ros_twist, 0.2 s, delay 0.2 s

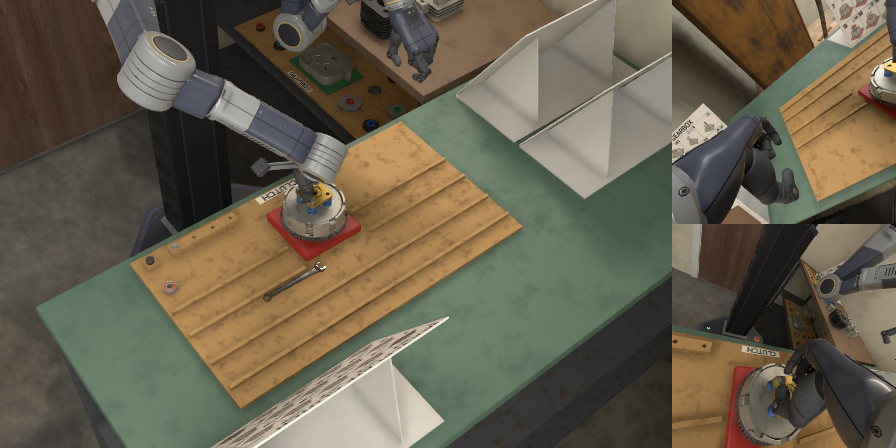R 426 -45 109, -3 2 -100, -88 47 3, 8, tips 18 31 106, 18 64 108, 6 44 74, -10 41 66, -22 39 60. L 363 259 202, 0 0 -100, -100 0 0, 24, tips 16 -20 106, 16 -74 108, 6 -44 74, -10 -40 66, -22 -39 59. Base. Camera 1306 -699 1303, -49 42 -76, 61 79 3

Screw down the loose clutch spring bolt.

right_twist: {linear: {x: 0.000, y: 0.000, z: -0.002}, angular: {x: 0.00, y: 0.00, z: 0.00}}
right_gripper: {position: 0.001}
right_thumb: {thumb_x: 0.000, thumb_y: 0.025, thumb_z: -0.002}
right_index: {index_x: 0.005, index_y: -0.024, index_z: 0.001}
right_middle: {middle_x: 0.000, middle_y: 0.000, middle_z: 0.000}
right_ring: {ring_x: 0.000, ring_y: 0.000, ring_z: 0.000}
right_little: {little_x: 0.000, little_y: 0.000, little_z: 0.000}
left_twist: {linear: {x: 0.000, y: 0.000, z: 0.000}, angular: {x: 0.00, y: 0.00, z: 0.00}}
left_gripper: {position: 0.024}
left_thumb: {thumb_x: 0.000, thumb_y: 0.000, thumb_z: 0.000}
left_index: {index_x: 0.000, index_y: 0.000, index_z: 0.000}
left_middle: {middle_x: 0.000, middle_y: 0.000, middle_z: 0.000}
left_ring: {ring_x: 0.000, ring_y: 0.000, ring_z: 0.000}
left_little: {little_x: 0.000, little_y: 0.000, little_z: 0.000}
cmd_vel: {linear: {x: 0.000, y: 0.000}, angular: {z: 0.00}}
